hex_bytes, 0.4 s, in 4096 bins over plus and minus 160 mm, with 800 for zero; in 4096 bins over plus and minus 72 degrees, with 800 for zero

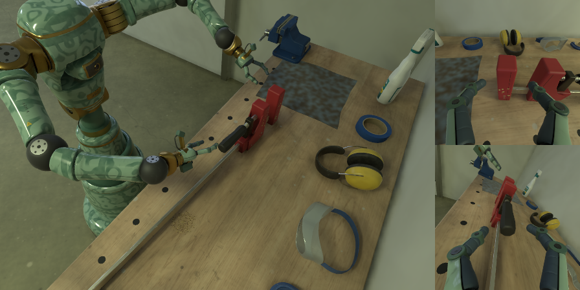R -3 594 485, 72 22 66, 66 -50 -56, 46, tips 0 -29 97, 0 28 97. L 165 572 753, 70 42 -58, -64 0 -77, 51, tips 0 31 97, 0 -31 97. Camera 1614, 3 78 63, 100 -4 0

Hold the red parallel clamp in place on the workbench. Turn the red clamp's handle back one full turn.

7D37F585080080080072F8008008008008008007DC802854800800800626800800800800800800
